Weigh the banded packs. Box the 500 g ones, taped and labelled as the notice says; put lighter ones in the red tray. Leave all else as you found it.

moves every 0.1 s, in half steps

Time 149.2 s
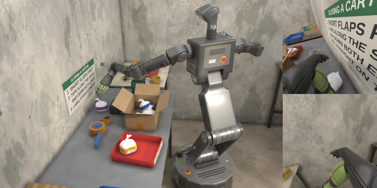C528 R647657783450567555565487575096t515486622i521608624m504608624r488608621l472606601e722656713 L406709667452588502522510597096t515519619i521387620m504387621r487386618l472390598e482657632

hold
hold
hold
hold
hold
L503520492t500499500i500501500r500501500
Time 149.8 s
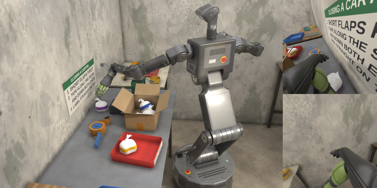C528 R647657783450567555565487575096t515486622i521608624m504608624r488608621l472606601e722656713 L406709667452588501522510597096t515519619i521387620m504387621r487386618l472390598e483658632

L503546484500502498500
L503564480500506496500
L502570478500506496500
L503570484500504496500
L503566492
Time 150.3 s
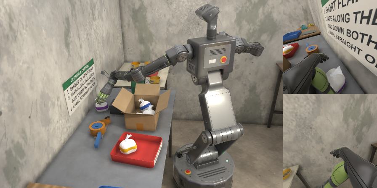C528 R647657783450567555565487575096t515486622i521608624m504608624r488608621l472606601e722656713 L407726662455589503526510596096t515518619i521388620m504387621r487387618l472390598e485664632

L502558498
L502548500
L502536498
L502528498
L502514498
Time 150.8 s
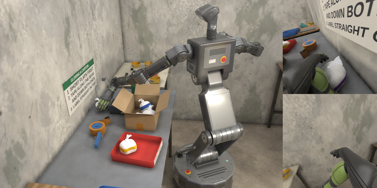C528 R647657783450567555565487575096t515486622i521608624m504608624r488608621l472606601e722656713 L407739662455589503526510596096t515518619i521388620m504387621r487387618l472390598e488670639

hold
hold
hold
Lt500491505i500509505m500512504r500510504l500510507
hold
Lt500490504i500511504m500511503r500510503l500510506
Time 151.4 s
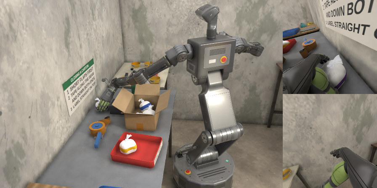C528 R647657783450567555565487575096t515486622i521608624m504608624r488608621l472606601e722656713 L407740662455589503526510596096t515515622i521392623m504393624r487392620l472394601e489671639

Lt500489502i500511502m500512501r500512501l501509505
Lt500491501i500513500m500512500r500513500l500511504
Lt500495501i500510500m500512500r500512500l500511503
Lt500489500i500510500m500512500r500512500l500510502
Lt500499500i500512500m500511500r500511500l500507501
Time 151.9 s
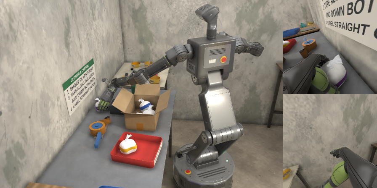C528 R647657783450567555565487575096t515486622i521608624m504608624r488608621l472606601e722656713 L407740662455589503526510596081t515505624i521409626m504411626r488412622l472414609e489671639

Li500511500m500505500r500505500l500504500
Lt500492501i500502500m500501499l500499500
Lt500481502i500504500m500503499l500498500
Lt501473502i500508500m500506499
Lt501474501i500511500
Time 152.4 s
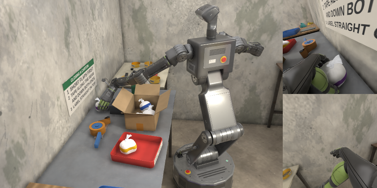C528 R647657783450567555565487575096t515486622i521608624m504608624r488608621l472606601e722656713 L407740662455589503526510596074t515501624i521412625m504413625r487417622l472415609e489671639

Lr500501500
Lt501480500i500511500m500507500r500502500l500501500
Lt501481499m500507499r500503500l500502500
Lt501481499i500511499m500507499
Lt501481499i500511499m500507499r500503500l500502500
Lt501481499i500512499m500508499r500505500l500502500
L502492498t501480498i500512499m500509499l500503500
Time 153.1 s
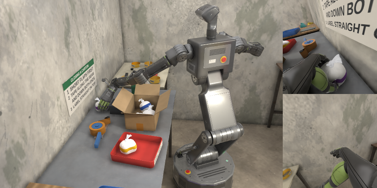C528 R647657783450567555565487575096t515486622i521608624m504608624r488608621l472606601e722656713 L407740662455589503526510596063t516493625i521415625m504416625r487418622l472419609e489671639

L500466500r500505500e487480485
L500434504t500480498i499512499m500509499r500505500l500502500
L507404513500504502500t501480498i499513499m500509499r500506500l500503500
L521392521502508500500t501479498m500509499r500506500
L538396535502520502500i500513499m500509499r500506499l500503500
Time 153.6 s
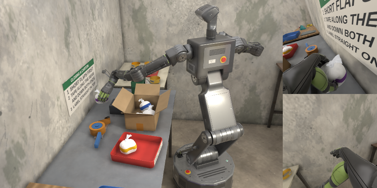C528 R646657783450567555565487575096t515486622i521608624m504608624r488608621l472606601e722656713 L409721666455589506530509595057t515491624i520418625m504419625r487420622l472423609e484662631

L551410546502530502500t501479498m500509499r501504499
L559426548504536502500i500513499l500502500
L559436548504538502500t501478498m501509499
L557446546504540500500
L553450544504538500500t502480498l500501500
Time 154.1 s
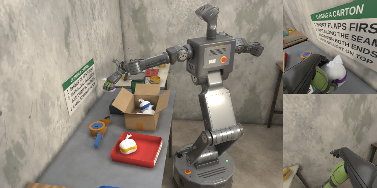C528 R647657783451567555565487575096t515486622i521608624m504608624r488608621l472606601e722656713 L422705678458588521557508582055t514491624i521421625m504422626r488421622l472425609e481645619

L549454541504538502500t502482498i500510499r500503499
L549454540504538502500t502484499i500509499m500507498r500502500l500501500
L549456540502538500500t501486499i500508499m500506498l500501500
L547458539502538500500t501488500i500507500m500506499r500501500e504426500
L549462541504538500500e506442498
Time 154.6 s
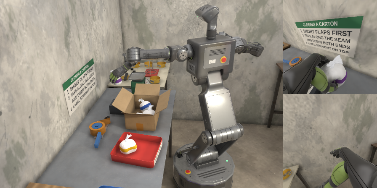C528 R647657783451567555565487575096t515486622i521608624m504608624r488608621l472606601e722656713 L435695689467587537582507557057t514492624i521420626m504421626r487420622l472426609e480623617

L551462544504538502500t501486499i500508499e506452498
L551462546504538502500t502479498i500511498m500508498r500502499e506462500
L555466550504538500500t502475498i500513498m500509498r500503499e506474500
L560470556504538502500e502490504
L564472561504538502500t502481499i500510499m500507499e498512504
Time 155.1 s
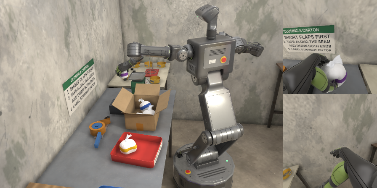C528 R647657783451567555565487575096t515486622i521608624m504608624r488608621l472606601e722656713 L450687704481585549596507526054t514490624i521421625m504422626r487420621l472426609e481615617

L570478563502538500500t502485499i500508499r500502500e494540504
Re500498500 L575480569502538500500t502489500i500506500m500506499r500501500l500501500e490582501
L577480570504534502500t501491500i500506500m501505499e496638506
L576482567504530502500e505658520
L577482570504522500500t501484499i500509499m500507498e516652557
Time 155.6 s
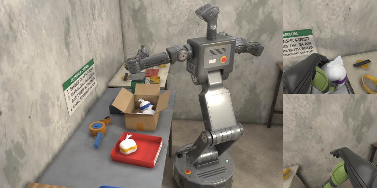C528 R647657783451567555565487575096t515486622i521608624m504608624r488608621l472606601e722656713 L472682724498584555599508492058t514494624i521420626m504421626r487420622l472427609e480642619

L579480574502514500500t502477498i499512498m500509498r501502500e520626586
L577482572t502474497i499513498r501503500e525596602
L572484567e525566600
L562486556t502481498i500509499m500507498e522538588
L551488544t502486499i500507499r500502500e517520569
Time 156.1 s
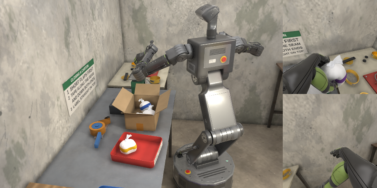C528 R647657783450567555565487575096t515486622i521608624m504608624r488608621l472606601e722656713 L489679741500584555599508487053t514490624i521422625m504423626r487420622l472426609e486666644

L529492522t501489500i500505500m500506499l500501500e509508539
L510494505t501491500i500504500m501505499r500501500
Lt501492500
Lt501489499
Lt502483499i500509499m500507498r500502499
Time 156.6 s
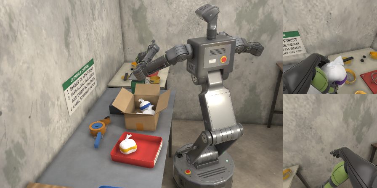C528 R647657783450567555565487575096t515486622i521608624m504608624r488608621l472606601e722656713 L493678744500583555599508487058t514495624i521421626m504422626r487420622l472427609e488667649

Lt502475498i500512498m500509498r500503499
hold
L498496496t502481499i500509499m500507498r501502500
Lt502486499i500506499m500506498
Lt502489500i500505500m501505499r500501500
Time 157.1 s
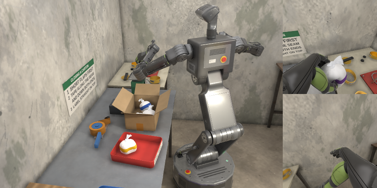C528 R647657783450567555565487575096t515486622i521608624m504608624r488608621l472606601e722656713 L492679744500583555599508487055t514492624i521422625m503422626r488420622l472427609e488667648

Lt501491500i500504500m501505499r500501500
Lt501492500i500504500m500505499
Lt501489500i499506499
Lt502483499i499508499m500507498
Lt502476498i499511498m501508497r500502500 B499500505
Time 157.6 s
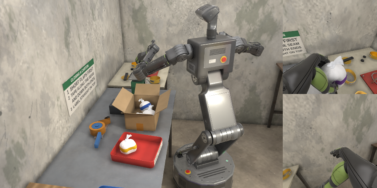C528 R647657783450567555565487575096t515486622i521608624m504608624r488608621l472606601e722656713 L492679744500583555599508487058t514494624i521421625m503422626r487420622l472427609e488667648

Lt502476498i500512499m501509498 B498498516
Lt502479499i500510499m501508498 B497496530
Lt501485499i500507499m500506498 B496495544
Lt501489500i500505500 B495494555
Lt501491500i500504500m500505499r500501500 B494492564
